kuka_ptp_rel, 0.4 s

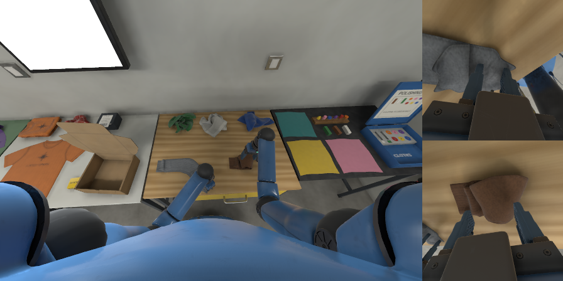R joints 6 11 96 10 -109 -7, 494 -224 881, -1 17 -98, 6 -98 -17, 68. L joints -36 -5 104 0 -98 -15, 341 26 814, 0 0 -100, -78 -63 0, 31. Torso joints 728. Base. Head 0 56. Camera 101 0 1642, 56 0 -83, 0 -100 0

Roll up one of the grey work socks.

R: PTP_REL {A1 -0.05, A2 0.01, A3 0.02, A4 -0.02, A5 -0.02, A6 0.05}
L: PTP_REL {A1 1.06, A2 0.17, A3 -0.29, A4 0.11, A5 0.03, A6 -1.03}
L: GRIP(21.1)
